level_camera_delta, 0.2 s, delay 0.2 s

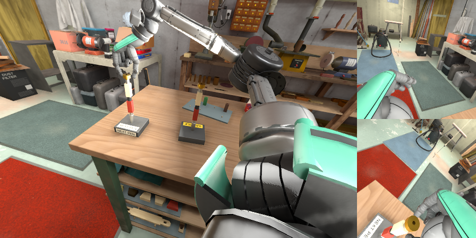R -177 155 501, 2 100 1, -99 1 14, 19, tips 15 23 124, 15 71 126, 6 44 73, -10 41 65, -22 41 58. L -344 85 111, 10 66 75, 95 15 -27, 96, tips 15 12 123, 21 -106 124, 4 -106 125, -13 -107 122, -28 -104 102. Base. Head -52 30. Camera 1320, 5 56 83, 100 -9 0

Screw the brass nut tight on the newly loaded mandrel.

R497500500498402500499t499500500i500500500m500499501r500499501l501499501 L499500500 B500500500 E500500
